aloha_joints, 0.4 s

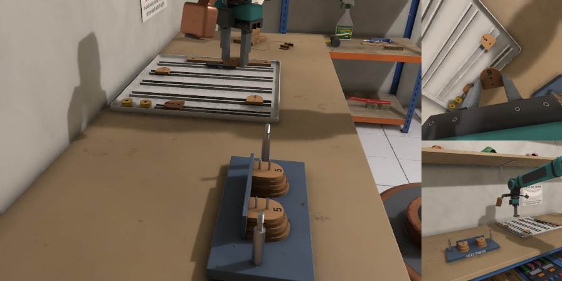R joints -8 4 97 0 79 -50, 695 83 945, 0 -1 -100, -85 53 0, 44. Camera 589 958 1213, 16 -86 -48, -98 -18 1
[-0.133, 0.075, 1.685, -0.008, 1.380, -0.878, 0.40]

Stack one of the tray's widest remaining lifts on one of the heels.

[-0.367, 0.084, 1.676, -0.004, 1.384, -0.241, 0.32]
